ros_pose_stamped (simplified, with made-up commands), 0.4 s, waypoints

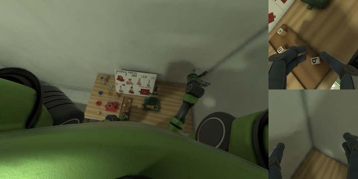R 510 -435 1190, 51 -72 -47, -82 -57 0, 126, tips 0 -75 146, 12 74 147, -12 74 147. L 180 92 826, 53 -32 -79, -79 -53 -32, 29, tips 0 24 145, 12 -22 147, -12 -22 146. Base. Head 9 68. Camera 87 10 1809, 37 5 -93, 15 -99 0
right_pose: {position: {x: 0.5098, y: -0.4347, z: 1.1895}, orientation: {x: 0.761, y: -0.395, z: 0.457, w: 0.238}}
right_gripper: {position: 0.1261}
right_thumb: {thumb_x: 0.0000, thumb_y: -0.0749, thumb_z: 0.1456}
right_index: {index_x: 0.0115, index_y: 0.0736, index_z: 0.1467}
right_middle: {middle_x: -0.0115, middle_y: 0.0736, middle_z: 0.1467}
left_pose: {position: {x: 0.1800, y: 0.0918, z: 0.8264}, orientation: {x: 0.811, y: -0.487, z: 0.325, w: 0.000}}
left_gripper: {position: 0.0291}
left_thumb: {thumb_x: 0.0000, thumb_y: 0.0238, thumb_z: 0.1454}
left_index: {index_x: 0.0115, index_y: -0.0223, index_z: 0.1467}
left_middle: {middle_x: -0.0115, middle_y: -0.0224, middle_z: 0.1464}
base: {forward: 0.0000, left: 0.0000, turn_left: 0.000}
head: {pan: 0.149, tilt: 1.185}

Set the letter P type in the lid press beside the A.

right_pose: {position: {x: 0.5091, y: -0.4365, z: 1.1891}, orientation: {x: 0.761, y: -0.395, z: 0.457, w: 0.237}}
left_pose: {position: {x: 0.1743, y: 0.0987, z: 0.8250}, orientation: {x: 0.821, y: -0.470, z: 0.325, w: 0.004}}
left_gripper: {position: 0.0293}
left_thumb: {thumb_x: 0.0000, thumb_y: 0.0236, thumb_z: 0.1453}
left_index: {index_x: 0.0115, index_y: -0.0226, index_z: 0.1468}
left_middle: {middle_x: -0.0115, middle_y: -0.0222, middle_z: 0.1472}
